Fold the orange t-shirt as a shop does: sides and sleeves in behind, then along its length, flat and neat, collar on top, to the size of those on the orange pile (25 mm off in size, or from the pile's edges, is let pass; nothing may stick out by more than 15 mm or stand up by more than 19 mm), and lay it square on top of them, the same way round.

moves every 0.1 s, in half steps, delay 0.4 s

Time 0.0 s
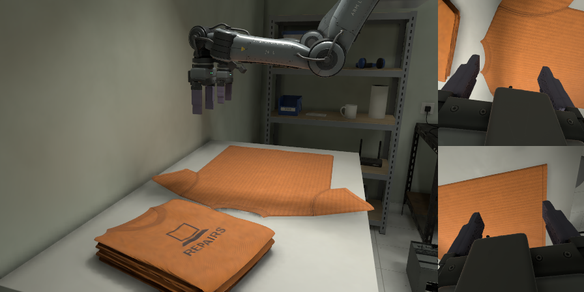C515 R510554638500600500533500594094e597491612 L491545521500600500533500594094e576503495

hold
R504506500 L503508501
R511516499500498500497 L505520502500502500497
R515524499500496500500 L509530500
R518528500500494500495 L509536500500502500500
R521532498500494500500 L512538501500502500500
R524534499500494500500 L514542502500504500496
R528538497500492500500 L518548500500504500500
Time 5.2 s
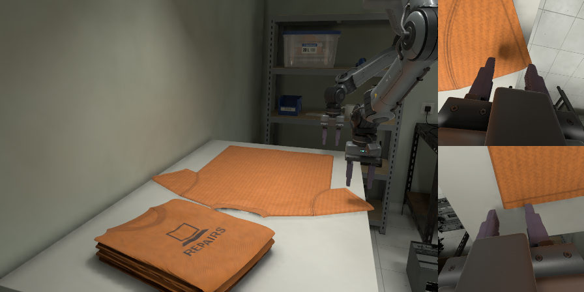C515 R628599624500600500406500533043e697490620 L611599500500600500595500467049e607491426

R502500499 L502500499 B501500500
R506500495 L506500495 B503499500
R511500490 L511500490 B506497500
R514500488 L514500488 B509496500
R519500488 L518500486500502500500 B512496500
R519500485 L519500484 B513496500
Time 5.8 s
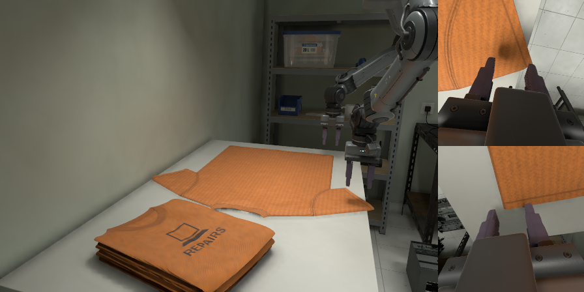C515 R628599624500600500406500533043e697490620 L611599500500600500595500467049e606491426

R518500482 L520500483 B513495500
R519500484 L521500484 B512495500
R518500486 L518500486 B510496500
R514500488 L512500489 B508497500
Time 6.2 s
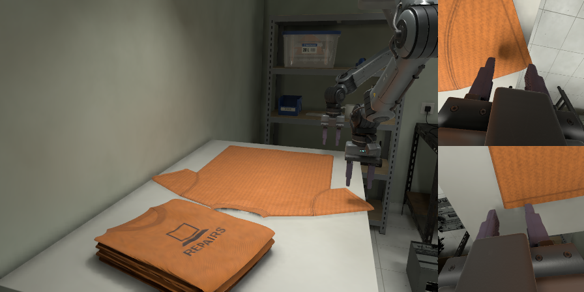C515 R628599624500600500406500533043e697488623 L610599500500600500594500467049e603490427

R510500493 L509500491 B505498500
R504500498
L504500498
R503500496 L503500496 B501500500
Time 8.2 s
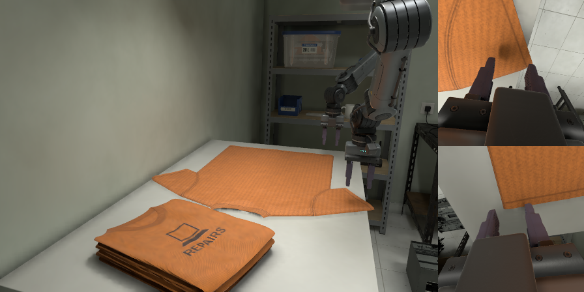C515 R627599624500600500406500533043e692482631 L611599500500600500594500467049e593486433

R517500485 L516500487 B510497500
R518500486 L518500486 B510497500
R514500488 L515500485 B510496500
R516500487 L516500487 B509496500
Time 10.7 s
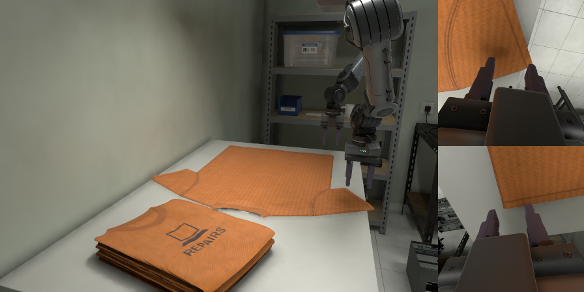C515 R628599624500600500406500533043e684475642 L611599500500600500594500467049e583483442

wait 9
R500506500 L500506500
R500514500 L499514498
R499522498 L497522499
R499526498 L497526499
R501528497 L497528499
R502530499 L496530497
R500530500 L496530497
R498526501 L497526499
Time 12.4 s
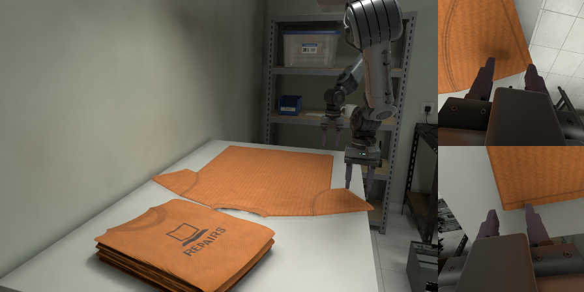C515 R628602624500600500406500533043e683477642 L610602500500600500594500467049e584484443

R500522500 L497522499
R501516497 L499516498
R501508497500498500500 L500508500
hold
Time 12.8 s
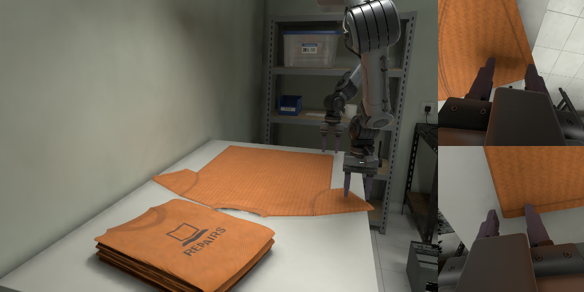C515 R628608624500600500406500533043e680481640 L610608499500600500594500467049e585486446

R501500502500500500500
hold
hold
R500502500 L502502499
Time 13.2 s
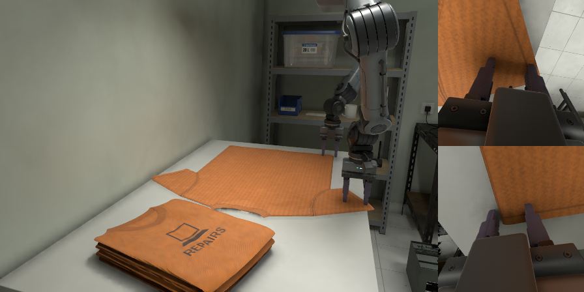C515 R628612624500600500406500533043e678483639 L609612499500600500594500467049e585488447

R500504500 L500504500
R500504500 L500504500
R500504500 L500506500
R498506501 L500506500
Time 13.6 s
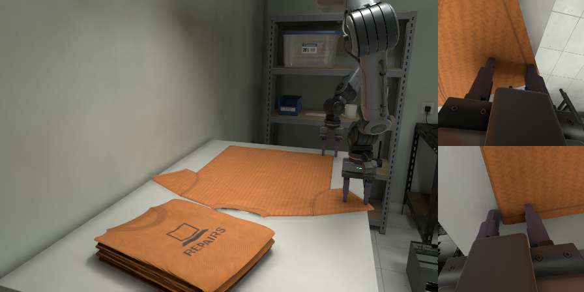C515 R628612624500600500406500533043e678483639 L609612499500600500594500467049e585488447

R498506501 L500504500500500500497
R500504500 L500504500
R500504500
L500504500500500500496
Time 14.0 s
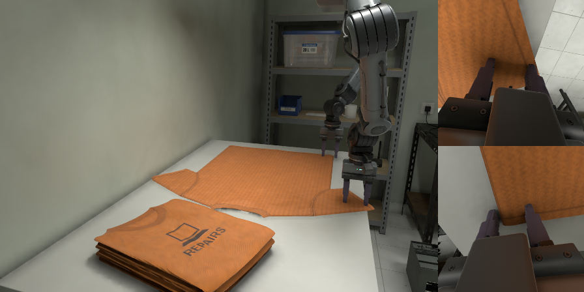C515 R628613624500600500406500533043e678484639 L610613499500600500594500467049e585488448

R500504500
L497504499500500500503
hold
hold
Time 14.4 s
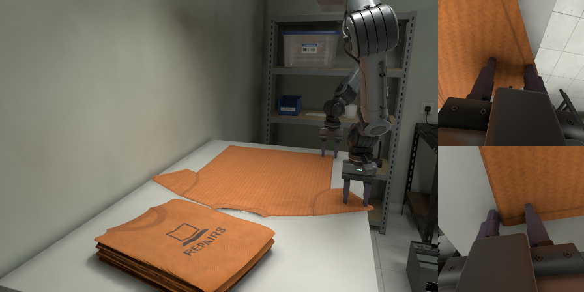C515 R628613624500600500406500533043e678484639 L610613499500600500594500467045e585489448

hold
hold
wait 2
R500506500500500500497 L497504499500498500494
R498504501 L496504500
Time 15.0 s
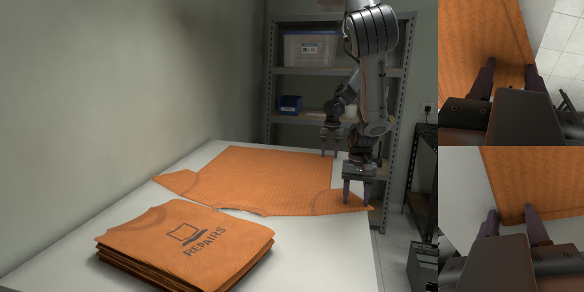C515 R628613624500600500406500533043e678484639 L610613499500600500594500467048e585489448

R496504502499500498492 L494504501500500500490
R495504503 L492504502
R495504503499500498495 L490504503498500501490
R495504503 L494504501498500501494
R496504502500500500497 L492504502501500502490
R495506503 L491504500
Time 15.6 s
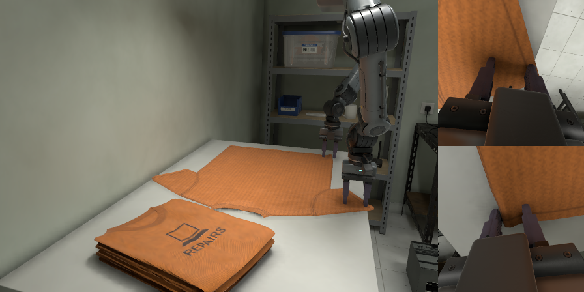C515 R627613624499600500406499533035e677484639 L609613499501600500594500467047e585489448

R495504503499500498495 L491504500500500500496
R492504502 L489504501
R496504502500500500496 L490504503500500500494
R495504503 L490504503
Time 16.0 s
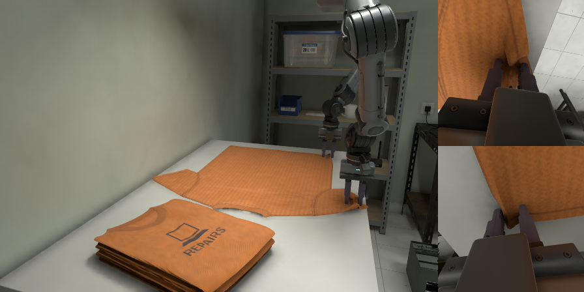C515 R626613624500600500406499533026e677485639 L608613500500600500594500467027e585489448

R496504502499500498496 L491504500498500501496
R494506501 L489504501
R494504501500500500496 L490506503501500502495
R492504502 L489506501
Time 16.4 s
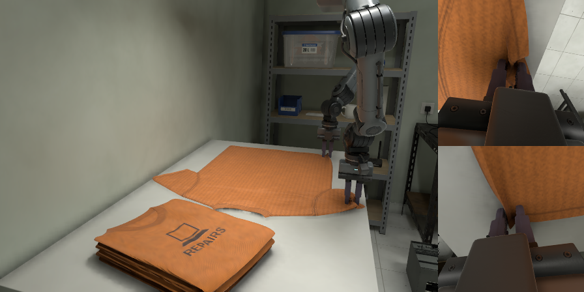C515 R625613625500600500406500533017e677485639 L607613500501600500594500467018e584489448

R495504503500500500497 L491504500500500500497
R493504504 L489504501
L492504502
R495504503 L492504502
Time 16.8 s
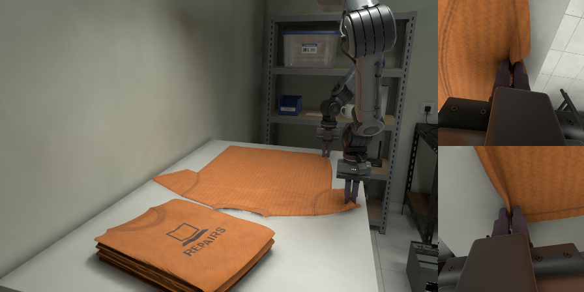C515 R624613625500600500406500533009e676485639 L606613500500600500594500467009e584489448

hold
R496504502500500500490 L494506501
hold
hold
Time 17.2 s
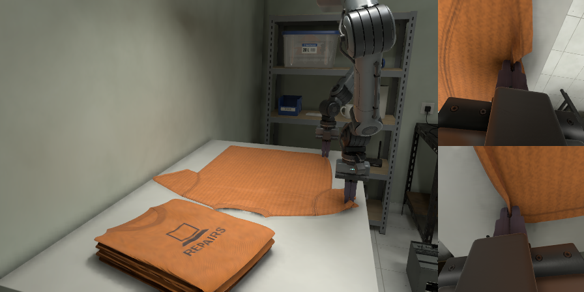C515 R623613625500600500405500533006e676486639 L605613501501600500594499467004e583489448

L494504501
R498506501
hold
R498504501
L496506500
hold
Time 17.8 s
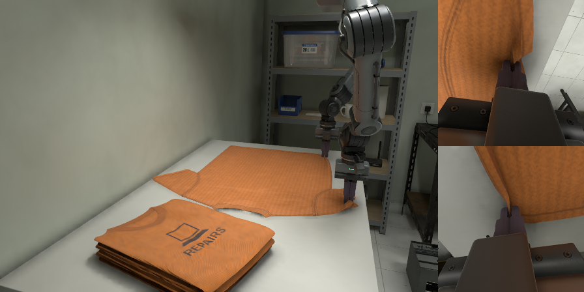C515 R623613626500600500405500533005e676486639 L605613501501600500594499467004e583489448

L496504500
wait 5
L496506500
hold
hold
L496504500
hold
hold
hold
L496506500
hold
hold
L496504500
hold
hold
hold
L496506500
hold
L496504500
hold
hold
hold
hold
L496506500
hold
hold
L496504500
hold
hold
hold
hold
L496506500
hold
hold
L496504500
hold
hold
hold
hold
L496506500
hold
hold
R498500501499502498500 L496500500
R498498501 L496492500500498500500
R498494501498502496500 L496486500499498498500
R500492500498500496500 L497482499
R498492501498500496500 L496480502498500496500
R501490502498500496500 L496478502
R498488501497500495500 L494478501498500496500
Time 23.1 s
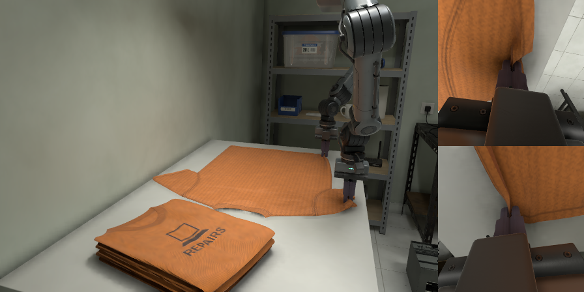C515 R623613626501600500406501533005e676486639 L604612501501600500594499467004e583488447

R498488501499500494500 L496476502497500495500
R496488502499500494500 L492474502499500494500
R496488502497500495500 L490472503499500494500
R494488501497500495500 L488472504497500495500
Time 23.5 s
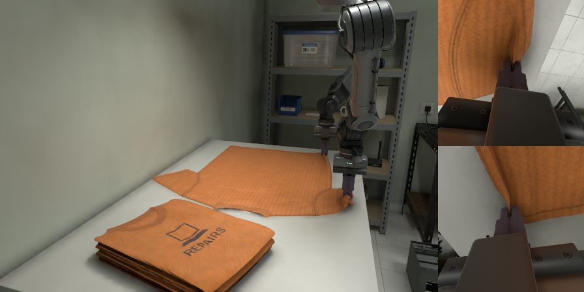C515 R623611626503600499406504533005e676485640 L603608501503600499594497467004e582486445

R494486501498500492500 L485470506496500493500
R492486502498500492500 L483470507498500492500
R490486503496500493500 L480470506498500492500
R491486505496500493500 L480470508496500493500
